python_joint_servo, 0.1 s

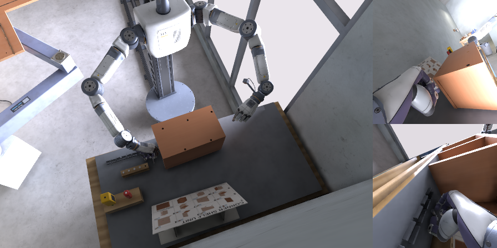R joints 62 62 -75 72 126 -42 -108, 647 -386 24, 55 -4 -84, 15 99 5, 8, tips 18 31 107, 18 63 107, 6 44 74, -10 41 66, -22 39 59. L joints 105 24 -133 53 25 51 86, 719 80 221, 12 -55 -83, -33 77 -55, 0, tips 21 -44 80, 18 -48 125, 6 -44 74, -10 -40 66, -22 -38 59. Torso joints 710. Base. Camera 1126 -419 1412, -38 20 -90, 46 89 0
right.servo_j([1.077, 1.079, -1.314, 1.254, 2.191, -0.726, -1.879])
right.gripper.move(0.008)
right.move_thumb(0.018, 0.031, 0.107)
right.move_index(0.018, 0.063, 0.107)
right.move_middle(0.006, 0.044, 0.074)
right.move_ring(-0.010, 0.041, 0.066)
right.move_little(-0.022, 0.039, 0.059)
left.servo_j([1.829, 0.418, -2.323, 0.928, 0.436, 0.889, 1.500])
left.gripper.move(0.000)
left.move_thumb(0.021, -0.044, 0.080)
left.move_index(0.018, -0.048, 0.125)
left.move_middle(0.006, -0.044, 0.074)
left.move_ring(-0.010, -0.040, 0.066)
left.move_little(-0.022, -0.038, 0.059)
torso.move(0.710)
base.move(0.000, 0.000, 0.000)

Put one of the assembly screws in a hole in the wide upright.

right.servo_j([1.064, 1.073, -1.309, 1.244, 2.197, -0.722, -1.893])
right.move_thumb(0.018, 0.030, 0.107)
right.move_index(0.017, 0.063, 0.107)
right.move_ring(-0.010, 0.041, 0.065)
right.move_little(-0.021, 0.039, 0.059)
left.servo_j([1.827, 0.416, -2.323, 0.923, 0.436, 0.891, 1.502])
left.move_thumb(0.021, -0.045, 0.080)
left.move_index(0.017, -0.048, 0.124)
left.move_ring(-0.010, -0.041, 0.067)
left.move_little(-0.022, -0.039, 0.060)
